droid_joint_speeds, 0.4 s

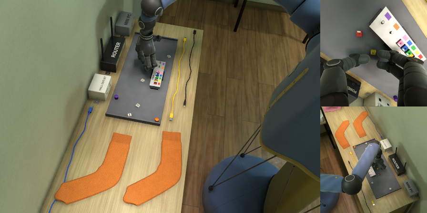R joints 106 21 -118 96 -67 12 17, 792 -62 38, 0 -1 -100, -83 55 -1, 16, tips 0 -20 158, 15 19 160, -15 19 160. Torso joints 564. Camera 314 925 1098, 22 -58 -79, -89 -44 8

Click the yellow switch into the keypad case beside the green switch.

[-0.01, 0.00, -0.01, -0.01, 0.01, -0.01, -0.03, 0.89, 0.000, 0.000, 0.000, 0.000, 0.000, 0.000, 0.000, 0.000, 0.000, 0.000]
